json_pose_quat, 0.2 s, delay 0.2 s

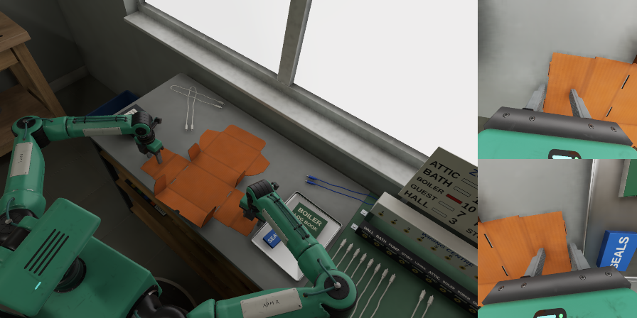R 539 -250 814, 1 6 -100, -10 -99 -6, 51. L 585 245 814, 0 -7 -100, -8 -99 7, 51. Base. Camera 46 -413 1888, 54 26 -80, 47 -88 4
{"right": {"position": [0.539, -0.250, 0.814], "rotation": [0.030, -0.998, 0.050, -0.003], "gripper": 0.051}, "left": {"position": [0.585, 0.245, 0.814], "rotation": [0.034, 0.999, -0.041, 0.001], "gripper": 0.051}, "base": [0.000, 0.000, 0.000]}

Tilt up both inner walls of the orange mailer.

{"right": {"position": [0.540, -0.242, 0.812], "rotation": [0.025, -0.998, 0.050, 0.000]}, "left": {"position": [0.585, 0.237, 0.814], "rotation": [0.027, 0.999, -0.046, -0.002], "gripper": 0.050}}
